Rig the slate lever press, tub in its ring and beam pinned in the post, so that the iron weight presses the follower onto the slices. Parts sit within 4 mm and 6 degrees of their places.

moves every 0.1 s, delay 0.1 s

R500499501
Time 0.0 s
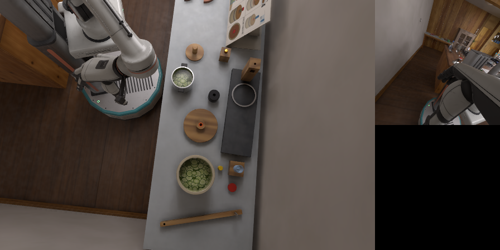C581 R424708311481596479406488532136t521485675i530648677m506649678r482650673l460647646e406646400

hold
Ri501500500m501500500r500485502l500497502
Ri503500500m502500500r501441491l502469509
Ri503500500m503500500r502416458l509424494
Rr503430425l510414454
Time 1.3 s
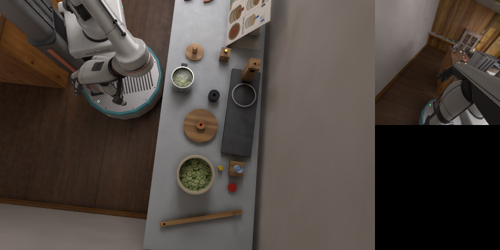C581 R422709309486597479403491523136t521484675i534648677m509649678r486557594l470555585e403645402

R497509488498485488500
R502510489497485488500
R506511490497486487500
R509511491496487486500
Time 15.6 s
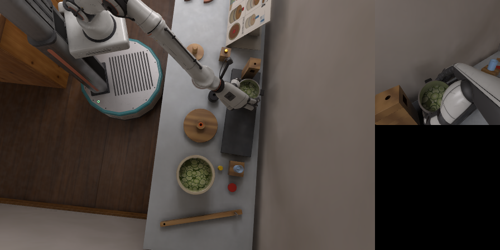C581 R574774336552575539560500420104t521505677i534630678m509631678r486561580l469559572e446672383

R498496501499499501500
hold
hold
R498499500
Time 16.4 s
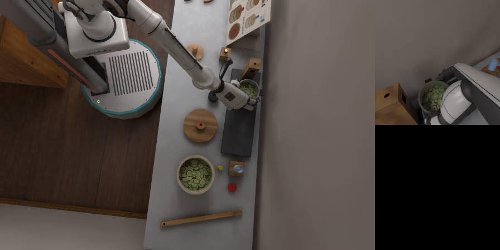C581 R574776336551576539561500421104t521505677i534630678m509631678r486561580l469559572e446673383

R498502500
hold
R499497501
R499497501
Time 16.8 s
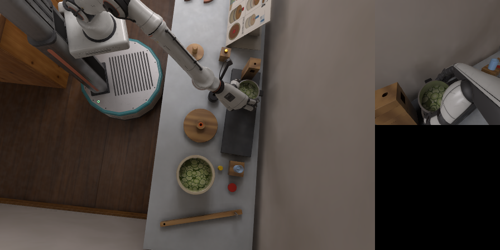C581 R574777336551576539561500421104t522505677i534630678m509631678r486561580l469559572e446673383

hold
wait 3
R499499501t501528499i499486501m500487499
Rt500510501i499495501m500495500
Rt500499500i500501500m500501500
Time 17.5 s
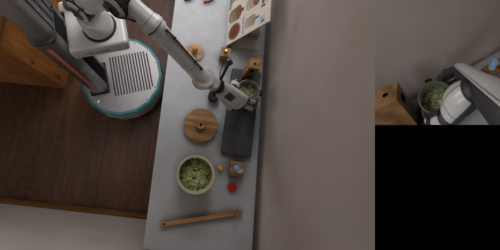C581 R574777336551576539561500421104t522505677i534630678m509631678r486561580l469559572e446673383

Rt500499500i500501500m500501500
R498499501t500499500i500502500m500502500
Rt500498500i500502500m500502500
Rt500494500i500504500m500505500r500499501l500499501
Rt500489500i500509500m500510500r500500505l501498505
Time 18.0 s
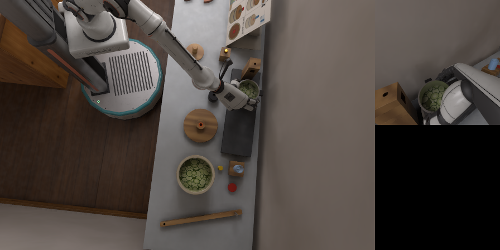C581 R574777336551576539561500421111t522502677i534634678m509634678r486561580l469559572e446673383

Rt500489500r500498505
Ri499505500m500505500r500496506l501498508
Rr500498508l500499505
Rl500500504
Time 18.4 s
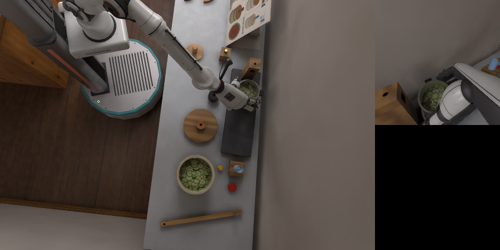C581 R574777336551576539561500421133t522489677i534643678m509644678r486557588l469556580e446673383

Rr500501505l501500502
Rr500500503l501500502
hold
Rl500499502
R499497500
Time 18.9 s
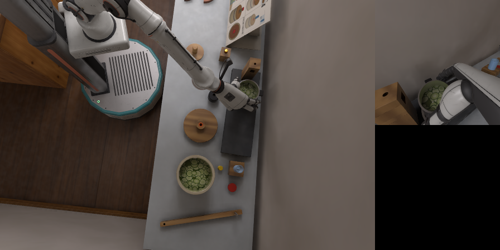C581 R574777336551576539561500421133t522489677i533643678m509644678r486557593l470556583e446673383

R496488498
R493476496
R488467494
R485464493
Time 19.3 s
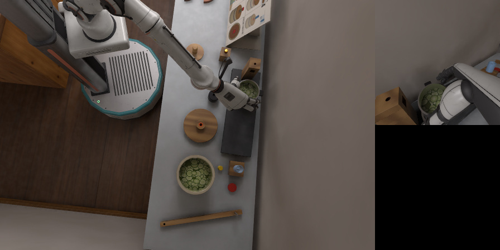C581 R572768334552576539561500420133t522489677i533643678m509644678r486557594l469555584e442669384

R484466495
R485470497
R490482499
R495493500
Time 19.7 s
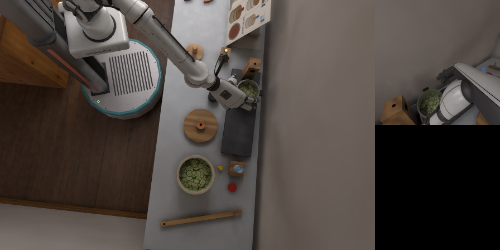C581 R566756332552576539560500420133t522489677i533643678m509644678r486557594l469555584e436663386

hold
hold
hold
Ri499501500m500493499
Rt500498499i495503499m498466492
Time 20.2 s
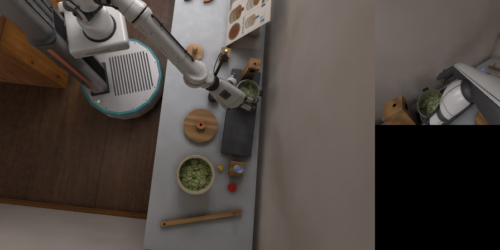C581 R566756332551576539561500421133t522489677i533643678m509644678r486557594l469555584e436662386

Rt500496499i491504499m498432466
Rt500495498i491504498m500432444
Ri493502499m502459439
Rm502486462
